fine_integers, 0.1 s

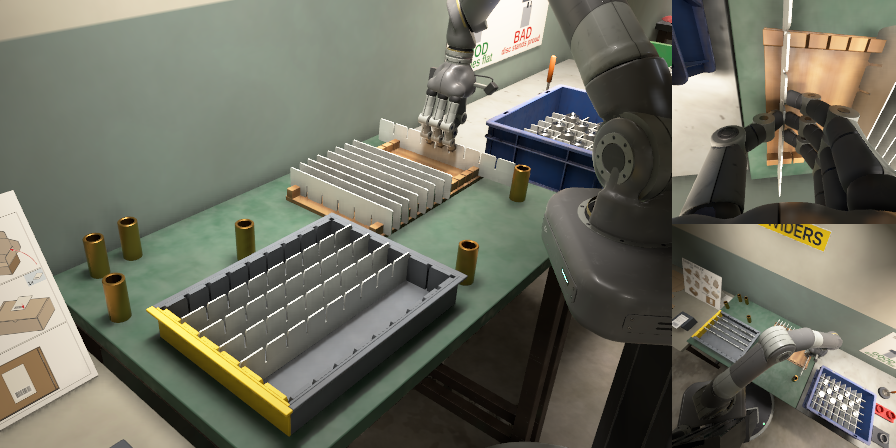R 271 -582 920, 9 11 -99, 61 78 14, 0, tips 0 -11 175, 30 8 178, 0 9 177, -30 9 178. Base. Camera 433 822 1501, 5 -86 -51, -100 -7 2
27141,-58180,92019,10048,29212,2080,0,0,-1137,17511,3034,840,17798,0,867,17731,-3034,861,17764,0,0,0

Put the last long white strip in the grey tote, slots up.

27144,-58199,92999,10040,29216,2076,0,0,965,16411,3034,-444,17215,0,-207,17242,-3034,-242,17268,9,0,1
